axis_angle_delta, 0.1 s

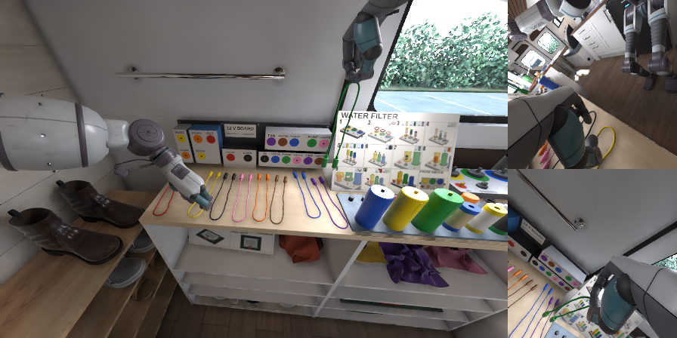R 706 -243 389, -2 -21 -98, 100 -9 0, 0, tips 24 51 134, 28 67 135, 9 56 78. L 652 181 33, 20 -11 -98, 50 87 1, 14, tips 24 -34 133, 26 -82 135, 9 -54 92. Base. Head 0 35. Camera 264 0 453, 81 0 -58, 0 -100 0

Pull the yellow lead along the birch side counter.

right position: 0.0 0.0 0.0; thumb: 0.1 0.6 -0.3; index: 0.1 -0.4 -0.2; middle: 0.0 0.0 0.0
left position: -1.1 0.1 0.0; rotation: 0.00 0.14 -0.99 3.5; gripper: 1.4; thumb: 0.0 0.0 0.0; index: 0.1 0.0 -0.1; middle: 0.0 0.0 0.0
base: 0.0 0.0 0.0
